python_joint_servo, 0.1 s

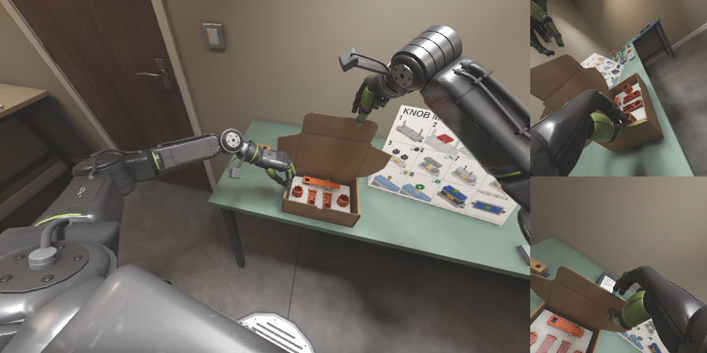R joints 86 15 -63 82 46 -83 51, 616 -1 1144, 15 9 -98, 98 15 16, 34, tips 15 22 124, 24 71 125, 7 72 125, -10 41 66, -21 39 59. L joints 55 53 -67 93 113 -42 -55, 506 142 924, 12 -33 -94, -32 88 -35, 0, tips 15 -41 124, 24 -50 125, 6 -50 125, -10 -41 61, -22 -41 55. Torso joints 455. Base. Head 24 48. Camera 96 34 1422, 61 27 -75, 41 -91 0
right.servo_j([1.493, 0.254, -1.095, 1.431, 0.810, -1.455, 0.889])
right.gripper.move(0.034)
right.move_thumb(0.015, 0.022, 0.124)
right.move_index(0.024, 0.071, 0.125)
right.move_middle(0.007, 0.072, 0.125)
right.move_ring(-0.010, 0.041, 0.066)
right.move_little(-0.021, 0.039, 0.059)
left.servo_j([0.958, 0.922, -1.161, 1.623, 1.972, -0.725, -0.958])
left.gripper.move(0.000)
left.move_thumb(0.015, -0.041, 0.124)
left.move_index(0.024, -0.050, 0.125)
left.move_middle(0.006, -0.050, 0.125)
left.move_ring(-0.010, -0.041, 0.061)
left.move_little(-0.022, -0.041, 0.055)
torso.move(0.455)
base.move(0.000, 0.000, 0.000)
head.move(0.418, 0.839)

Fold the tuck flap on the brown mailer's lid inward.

right.servo_j([1.492, 0.259, -1.094, 1.435, 0.811, -1.455, 0.887])
right.gripper.move(0.035)
left.servo_j([0.960, 0.917, -1.163, 1.624, 1.966, -0.723, -0.951])
left.move_thumb(0.015, -0.045, 0.123)
left.move_index(0.023, -0.048, 0.124)
left.move_middle(0.006, -0.048, 0.124)
left.move_little(-0.021, -0.041, 0.055)
head.move(0.417, 0.839)
